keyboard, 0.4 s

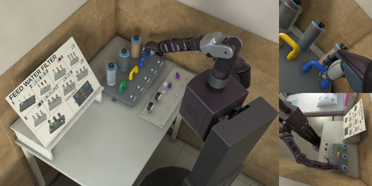R 130 1390 1310, -26 96 14, -84 -29 45, 10, tips 13 27 104, 20 50 105, 5 49 106, -9 35 47, -18 35 43. Base. Camera 1475, 5 80 60, 100 -7 0

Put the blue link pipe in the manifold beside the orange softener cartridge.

> d1 f1 z2 thumb 0 -16 5 index 1 8 2 middle 0 10 4
